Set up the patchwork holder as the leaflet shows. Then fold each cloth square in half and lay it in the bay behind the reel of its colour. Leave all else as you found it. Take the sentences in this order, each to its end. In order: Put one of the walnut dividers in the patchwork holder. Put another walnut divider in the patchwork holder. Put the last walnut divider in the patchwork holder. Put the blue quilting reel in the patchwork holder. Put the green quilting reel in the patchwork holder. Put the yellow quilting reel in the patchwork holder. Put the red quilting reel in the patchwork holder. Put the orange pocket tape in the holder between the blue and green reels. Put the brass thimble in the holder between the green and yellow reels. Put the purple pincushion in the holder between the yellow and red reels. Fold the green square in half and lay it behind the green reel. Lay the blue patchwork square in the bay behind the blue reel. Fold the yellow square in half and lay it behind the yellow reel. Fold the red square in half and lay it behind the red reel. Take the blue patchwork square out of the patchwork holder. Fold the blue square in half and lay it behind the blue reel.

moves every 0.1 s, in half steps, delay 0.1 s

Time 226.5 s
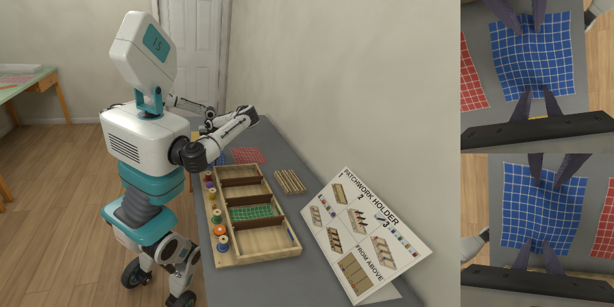C533 R485704537500600500598500518030e524601483 L478704573500600500402500482030e407616562

hold
hold
R500504500500500500506 L500504500498500501495
hold
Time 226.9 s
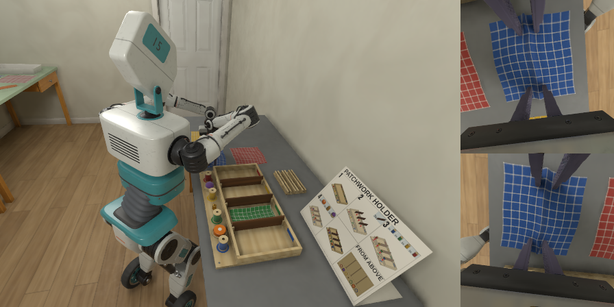C533 R485704537500600501598500518027e524601483 L478704573500600500402500482027e407616562

hold
R500504500500500500506 L498504501500500500497
hold
hold
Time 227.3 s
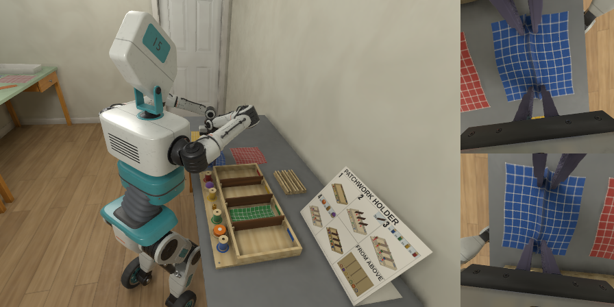C533 R485704537500600501598500518020e524601483 L479704573500600500402500482020e407616562

R502504499499500498506 L500504500501500502495
hold
hold
R502504499500500500506 L498504501500500500497
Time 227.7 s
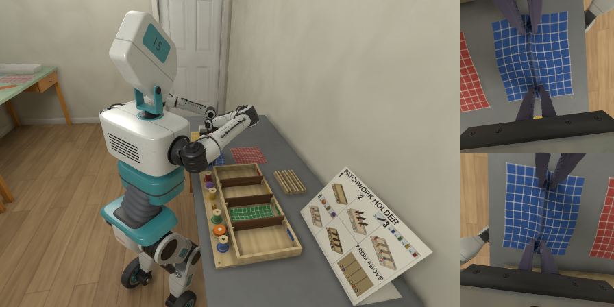C533 R485704537500600500598500518016e524601483 L479704573500600500402500482015e408616562

hold
hold
R502504499498500501504 L498504501498500501496
hold
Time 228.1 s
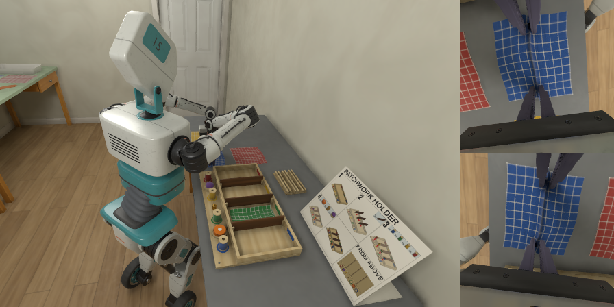C533 R485704537500600501598500518012e524601483 L479704573500600501402500482012e407616562

R502504499500500500500
hold
R500504500500500500490 L498504501500500500495
hold
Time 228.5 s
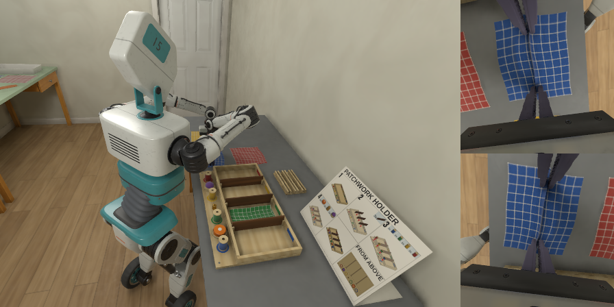C533 R485704537500600500598500518007e524601483 L479704573500600500402500482007e407616562

R499504498 L500504500
hold
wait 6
R499494498 L500492500
R499482498 L500482500
